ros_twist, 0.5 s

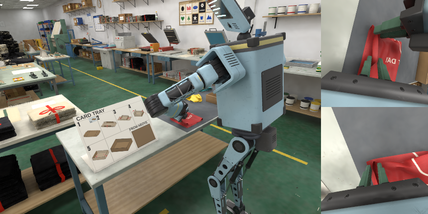R 439 145 829, 0 17 -99, 0 -99 -17, 18. L 353 150 834, 42 -46 -78, 1 -86 51, 18. Base. Camera -525 1045 1474, 72 -58 -40, -64 -76 -5

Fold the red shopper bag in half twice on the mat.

right_twist: {linear: {x: -0.001, y: 0.029, z: 0.073}, angular: {x: 0.00, y: 0.00, z: 0.00}}
right_gripper: {position: 0.044}
left_twist: {linear: {x: -0.034, y: 0.036, z: 0.057}, angular: {x: 0.15, y: 0.09, z: -0.17}}
left_gripper: {position: 0.030}
cmd_vel: {linear: {x: 0.000, y: 0.000}, angular: {z: 0.000}}
